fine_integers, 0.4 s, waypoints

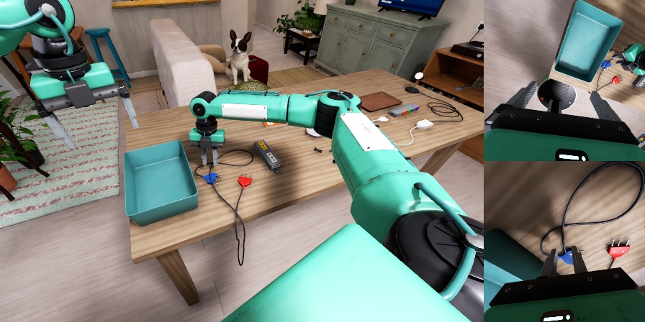R 649 -254 48, -13 10 -99, -62 -79 0, 28. L 578 -6 322, 0 0 -100, 0 -100 0, 110. Camera 125 -46 581, 60 -40 -69, -55 -84 0
64923,-25441,4758,-29137,10099,2390,2783,57765,-556,32225,-31400,-2,31,11000

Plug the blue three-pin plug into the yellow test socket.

65410,-25871,2060,-29076,10315,2287,2783,57778,-569,32248,-31409,-7,23,11000
